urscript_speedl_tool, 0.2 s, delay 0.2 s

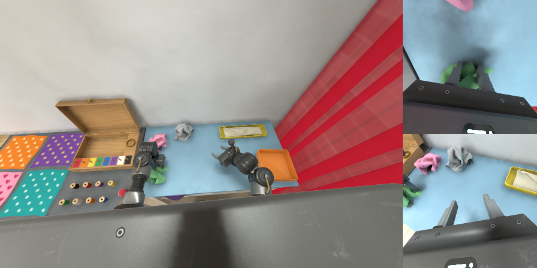R 95 690 332, -48 65 59, 77 0 64, 60. L -268 822 292, 1 100 -9, 100 -1 -9, 34. Base. Head -5 57. Camera 838, 0 84 54, 100 0 0

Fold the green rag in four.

speedl(in_tool([0.000, 0.000, 0.000, 0.00, 0.00, 0.00]), a=5) # right
rq_move(116) # right
speedl(in_tool([0.000, 0.000, 0.007, 0.00, 0.00, 0.00]), a=5) # left
rq_move(176) # left
set_base([0.000, 0.000, 0.00])
set_head([0.00, 0.00])
